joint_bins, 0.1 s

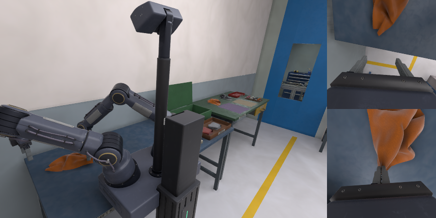R joints -57 77 -28 76 19 46 -32, 432 155 850, 0 0 -100, 90 -44 0, 2. L joints 54 47 52 76 -54 74 -79, 510 433 960, 1 -6 -100, -99 -12 0, 84. Torso joints 569. Base. Camera -515 498 1523, 65 -68 -33, -71 -70 6

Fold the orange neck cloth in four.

130 122 130 138 124 122 117 0 128 126 128 133 128 126 131 199 128 128 128 128
